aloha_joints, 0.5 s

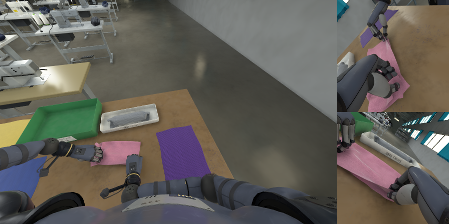R joints 17 -6 -95 88 -40 -84 92, 293 198 17, 32 17 -93, 93 12 35, 0, tips 15 41 125, 20 51 126, 4 48 125, -12 47 122, -28 49 109. L joints 57 83 -108 92 142 -46 -120, 300 409 16, 0 -5 -100, -4 100 -5, 15, tips 15 -33 124, 21 -63 125, 4 -63 125, -13 -62 121, -27 -64 109. Torso joints 781. Base. Head 0 52. Camera 124 -1 685, 62 0 -79, 0 -100 0
[0.992, 1.456, -1.878, 1.610, 2.475, -0.794, -2.101, 0.16, 0.015, -0.033, 0.124, 0.021, -0.063, 0.125, 0.004, -0.063, 0.125, -0.013, -0.062, 0.121, -0.027, -0.064, 0.109, 0.289, -0.102, -1.657, 1.535, -0.700, -1.466, 1.600, 0.00, 0.015, 0.041, 0.125, 0.020, 0.051, 0.126, 0.004, 0.048, 0.125, -0.012, 0.047, 0.122, -0.028, 0.049, 0.109, 0.781, 0.000, 0.000, 0.000, -0.002, 0.909]

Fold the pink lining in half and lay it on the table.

[0.986, 1.455, -1.874, 1.587, 2.486, -0.812, -2.119, 0.38, 0.015, -0.018, 0.124, 0.021, -0.070, 0.125, 0.004, -0.069, 0.125, -0.013, -0.070, 0.121, -0.027, -0.072, 0.109, 0.288, -0.103, -1.658, 1.524, -0.698, -1.460, 1.605, 0.00, 0.017, 0.063, 0.115, 0.019, 0.037, 0.121, 0.005, 0.042, 0.122, -0.012, 0.048, 0.122, -0.028, 0.049, 0.109, 0.780, 0.000, 0.000, 0.001, -0.003, 0.909]
